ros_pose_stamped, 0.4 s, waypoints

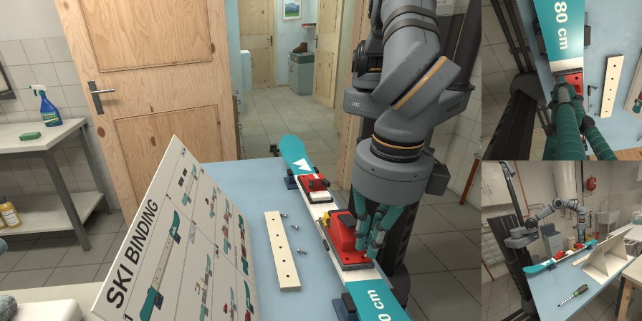R 578 297 101, -5 -8 -100, 100 3 -6, 9. Base. Camera 960 476 471, -49 -75 -45, -81 58 -7
pose: {position: {x: 0.5783, y: 0.2973, z: 0.1006}, orientation: {x: 0.693, y: 0.719, z: -0.046, w: 0.008}}
gripper: {position: 0.0095}
base: {forward: 0.0000, left: 0.0000, turn_left: 0.000}

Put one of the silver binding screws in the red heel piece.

pose: {position: {x: 0.5760, y: 0.2920, z: 0.0885}, orientation: {x: 0.693, y: 0.719, z: -0.047, w: 0.008}}
gripper: {position: 0.0000}
base: {forward: -0.0001, left: -0.0001, turn_left: 0.000}
